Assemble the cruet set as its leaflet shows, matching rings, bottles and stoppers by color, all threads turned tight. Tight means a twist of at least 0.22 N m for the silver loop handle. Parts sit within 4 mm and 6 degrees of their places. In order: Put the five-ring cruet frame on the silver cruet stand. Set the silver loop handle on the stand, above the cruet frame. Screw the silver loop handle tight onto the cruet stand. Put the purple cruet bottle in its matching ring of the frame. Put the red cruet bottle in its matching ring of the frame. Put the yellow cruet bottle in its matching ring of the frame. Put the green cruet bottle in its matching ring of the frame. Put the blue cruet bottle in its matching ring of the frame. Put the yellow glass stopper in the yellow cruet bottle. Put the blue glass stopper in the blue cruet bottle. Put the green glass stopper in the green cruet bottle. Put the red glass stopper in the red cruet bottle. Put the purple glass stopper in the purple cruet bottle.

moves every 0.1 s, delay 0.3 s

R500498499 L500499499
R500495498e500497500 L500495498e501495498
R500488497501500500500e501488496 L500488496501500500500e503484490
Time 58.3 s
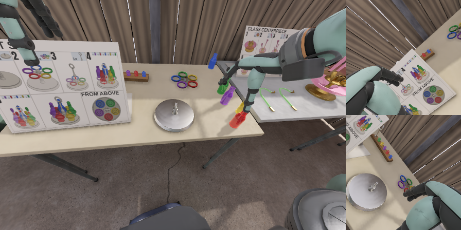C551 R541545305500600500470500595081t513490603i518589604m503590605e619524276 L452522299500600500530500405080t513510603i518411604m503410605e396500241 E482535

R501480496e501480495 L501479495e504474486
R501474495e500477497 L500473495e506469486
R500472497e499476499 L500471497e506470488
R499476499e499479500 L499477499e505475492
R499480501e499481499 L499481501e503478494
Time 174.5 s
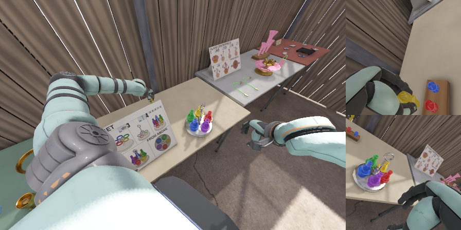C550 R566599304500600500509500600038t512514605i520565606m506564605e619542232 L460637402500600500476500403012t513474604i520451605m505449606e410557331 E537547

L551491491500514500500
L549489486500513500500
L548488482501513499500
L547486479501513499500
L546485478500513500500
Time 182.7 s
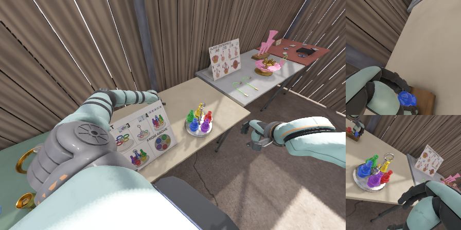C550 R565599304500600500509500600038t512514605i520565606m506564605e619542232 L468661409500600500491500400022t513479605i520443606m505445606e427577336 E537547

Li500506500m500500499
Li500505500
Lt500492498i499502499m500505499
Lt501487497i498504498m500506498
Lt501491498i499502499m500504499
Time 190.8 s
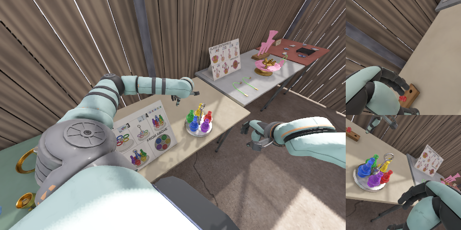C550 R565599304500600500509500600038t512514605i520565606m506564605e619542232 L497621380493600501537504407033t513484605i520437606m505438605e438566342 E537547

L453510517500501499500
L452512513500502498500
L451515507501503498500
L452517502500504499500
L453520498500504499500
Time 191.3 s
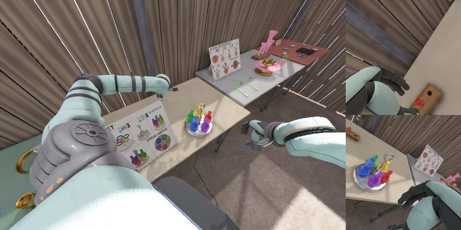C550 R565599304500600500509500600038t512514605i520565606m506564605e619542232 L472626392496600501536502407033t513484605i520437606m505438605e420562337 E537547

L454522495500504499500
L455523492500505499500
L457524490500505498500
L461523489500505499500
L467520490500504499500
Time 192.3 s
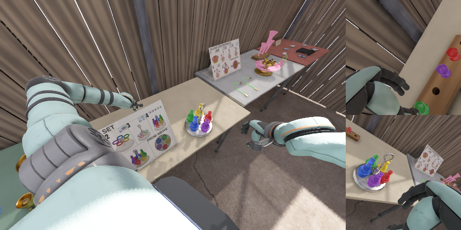C550 R566599304500600500509500600038t512514605i520565606m506564605e620542232 L429649389500600501521501402033t513484605i520437606m505438605e400555322 E537547

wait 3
L501498499
hold
hold
L501498498
hold
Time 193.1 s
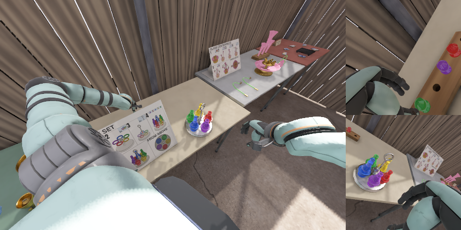C550 R566599304500600500509500600038t512514605i520565606m506564605e620542232 L428650388500600501521501402033t513484605i520437606m505438605e399555322 E537547

hold
L500502499
L501507499499500500500
L501511499
L500513499
L500514499
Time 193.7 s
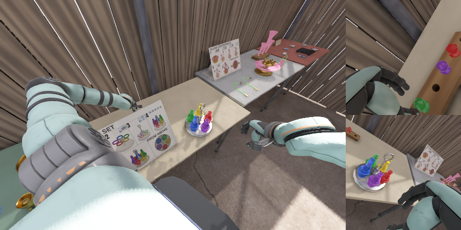C550 R566599304500600500509500600038t512514605i520565606m506564605e620542232 L428650388500600500521501402033t513484605i520437606m505438605e400556322 E537547

L500514499t500497500i500503500m500503500
L500511499t500495500i500506500m500505500
L500508498t500495500m500505500
L501504498t500495500i500506500m500505500
Lt500496500i500506500m500505500
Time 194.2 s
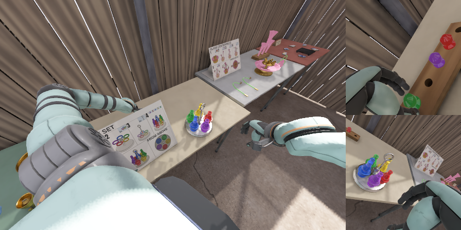C550 R566599304500600500509500600038t512514605i520565606m506564605e620542232 L428658388500600499521499402032t513483605i520438606m505438605e401563322 E537547

Lt500496500i500506500m500505500
Lt500496500i500506500m500505500
Lt500495500i500506500m500505500
Lt500498499i500502499m500501499
Lt500493498i499503498m500503498
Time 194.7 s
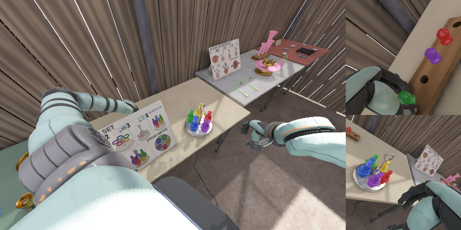C550 R566599304500600500509500600038t512514605i520565606m506564605e620542232 L428661388500600499521500402017t513476605i520447606m505446605e402565322 E537547

Lt501491497i499503498m500504498
Lt501490497i499505498m500506498
hold
Lt501490497i499506498m500507497
L500498499t501489497m500508497
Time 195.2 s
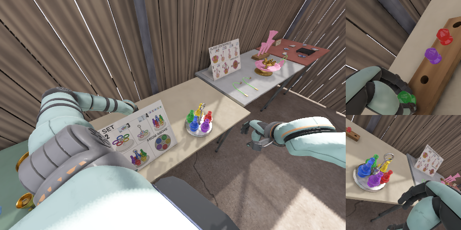C550 R566599304500600500509500600038t512514605i520565606m506564605e620542232 L428661388500600500521500402013t513474604i520450605m505447605e402565322 E537547

L500497499t501493498i499504499m500506497
L500492499
L500487499
L503484500m499506498
L507482502500501500500
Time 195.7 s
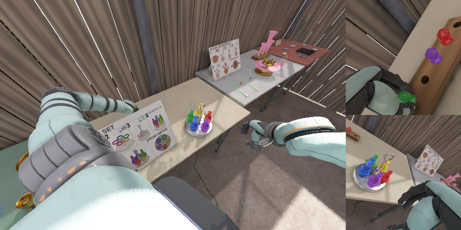C550 R566599304500600500509500600038t512514605i520565606m506564605e620542232 L428661388500600500521500402012t513474604i520450605m506447606e401565322 E537547

L515479507500502500500e504489505
L524476511501504500500e508491509
L533473514501505500500
L539472515500506501500
L542471513500507501500
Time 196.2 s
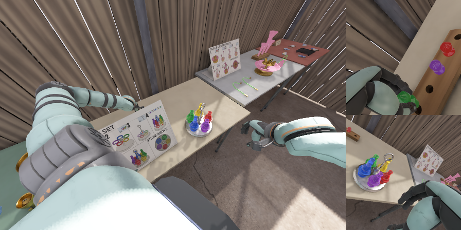C550 R566599304500600500509500600038t512514605i520565606m506564605e620542233 L432653390500600500519500402012t513474604i520451605m505448605e402560323 E537547

L544472511501507500500
L546475508501507500500
L547477505501508501500
L548479500501509501500
L549481496501509500500
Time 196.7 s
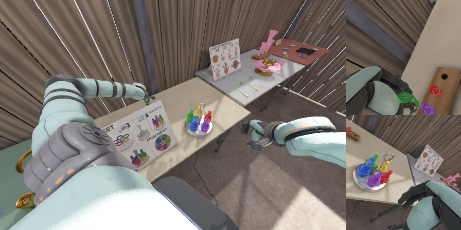C550 R566599304500600500509500600038t512514605i520565606m506564605e619542232 L452639398499600501508501400012t513474604i520451605m505448605e408558329 E537547

L549483491501509500500
L549485486502510501500
L548488482502510501500
L547490478501510500500e522506509
L546494475501511500500e523505509
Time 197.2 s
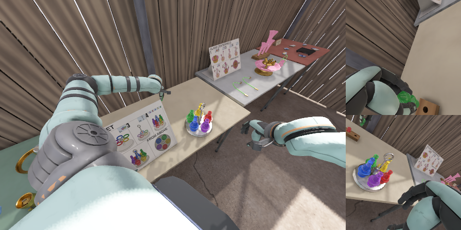C550 R565599304500600500509500600038t512514605i520565606m506564605e619542232 L479629398497600502491502400012t513474604i520451605m505448605e418561335 E537547

L545497473501511500500e525510508
L545501472501511500500e525514506
L544502473501510500500
L539504476501509500500
L532505480501508500500t500491498m500506497
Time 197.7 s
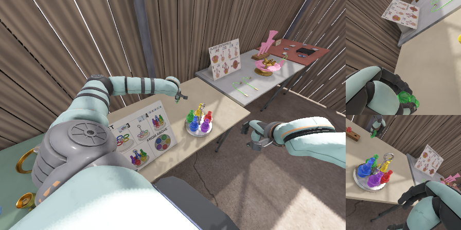C550 R565599304500600500509500600038t512514605i520565606m506564605e619542232 L505625387497600506472504404012t513474604i520451605m505448605e429565340 E537547

L522505486501505500500t500492498
L512503492500503500500
L505501496
L501499498i499503499
hold
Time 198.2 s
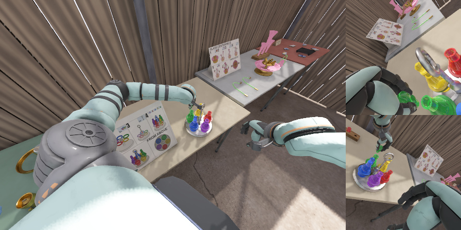C550 R565599304500600500509500600038t512514605i520565606m506564605e619542232 L524628376497600508457506410012t513474604i520451605m505448605e441572342 E537547

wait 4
L499498499
hold
hold
L501500499499500499500
L501501499499500498500
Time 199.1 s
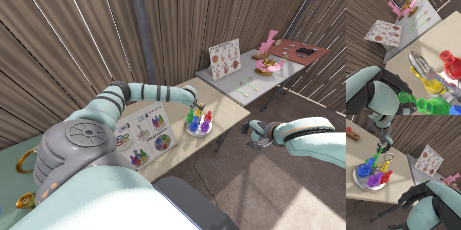C550 R565599304500600500509500600038t512514605i520565606m506564605e619542232 L525629375497600508456506410012t513474604i520451605m505448605e442573342 E537547

L501502499
L500503499
L500505498
L500506498
L500507499
L499508499
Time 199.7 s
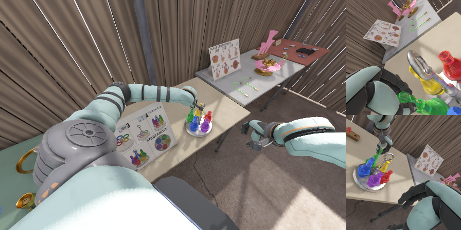C550 R565599304500600500509500600038t512514605i520565606m506564605e619542232 L526631375499600507456506410012t513474604i520451605m505448605e442574341 E537547

L499508499
L499511499t500491497
L500513499t500490497m500507497
L499515499t501488497i499506498m500506498
hold
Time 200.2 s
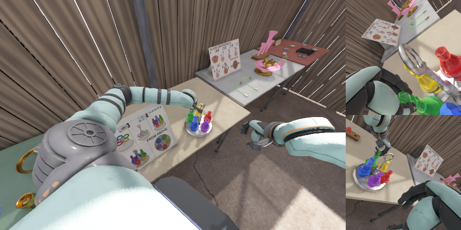C550 R565599304500600500509500600038t512514605i520565606m506564605e619542233 L526635376499600507456506410012t513474604i520451605m505448605e443576341 E537547

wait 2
L499508500t502491498i499504499m500505499
L499506500t501498499i500497500m500499500
L498504499t501507501i501489501m500492501
L498503499t501510501i501487501m500490501
L499500500t501511501i500487501m501490501
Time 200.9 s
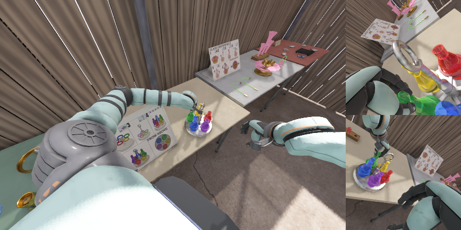C550 R566599305500600500509500600038t512514605i520565606m506564605e619542234 L526636376500600507456506410011t512474604i520451605m505448605e444578341 E537547

L500494499i500494500m500495500
L499488498t500502500m500499500
L499484498i500501500
L500480498e500488504
L499478499
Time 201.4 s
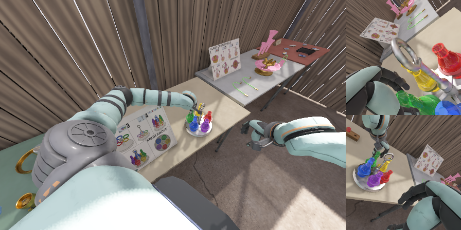C550 R565599304500600500509500600038t512514605i520565606m506564605e619542232 L526637375499600506456505410034t513484605i520437606m505437606e443577340 E537547

L494483503
L486492507499499500500
L475496514
L466498520499499500500
L461500525499499500500
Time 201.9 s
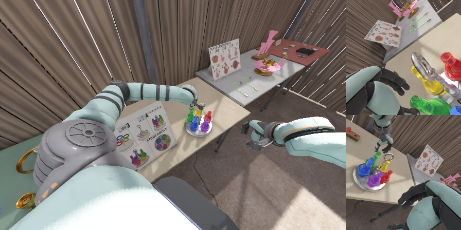C550 R565599304500600500509500600038t512514605i520565606m506564605e619542233 L524628376499600507456506410034t513484605i520438606m505437606e441572342 E537547

L459501528498498500500
L459503528498498500500
L458505526499498500500
L458508524500497500500
L457512522500497500500e487495495
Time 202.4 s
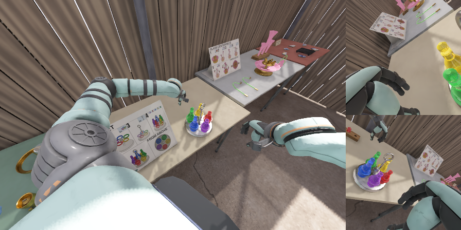C550 R565599304500600500509500600038t512514605i520565606m506564605e619542232 L507628388499600504458503409034t513484605i520438606m505437606e429567339 E537547

L457517518499497500500
L457520514499496500500
L457522510500495500500
L458523506500496500500
L462521502500496500500
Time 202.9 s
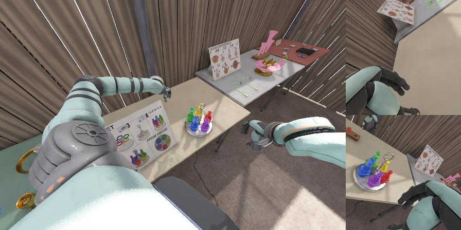C550 R565599304500600500509500600038t512514605i520565606m506564605e619542232 L483635401499600502463501407034t513484605i520438606m505437606e420563336 E537547

L467518499500497500500
L476513498500498500500
L486507498500498500500
L494502498
hold
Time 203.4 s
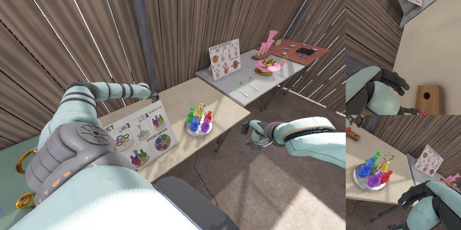C550 R566599304500600500509500600038t512514605i520565606m506564605e620542232 L461647404500600501470501405034t513484605i520438606m505437606e414566332 E537547

hold
hold
hold
L501498498
hold
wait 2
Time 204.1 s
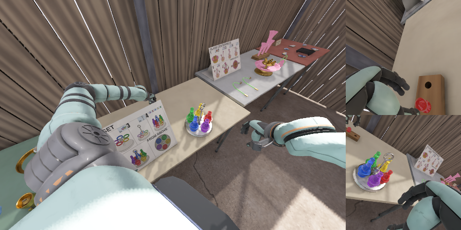C550 R566599304500600500509500600038t512514605i520565606m506564605e619542232 L457650404500600500471500404034t513484605i520438606m505437606e413567331 E537547

L501502498
L501507498
L501511498
L501513498
L500514498500500500500
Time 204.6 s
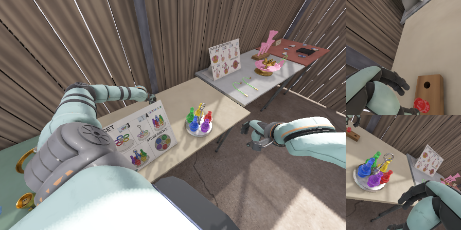C550 R566599304500600500509500600038t512514605i520565606m506564605e619542232 L458651404500600500471500404034t513484605i520438606m505437606e413567331 E537547

L500514498t500497500i500504500m500503500
L500512499t500494500i500506500m500506500
L500508499i500507500
L501504498t500495500i500507500m500506500
Lt500495500i500507500m500506500
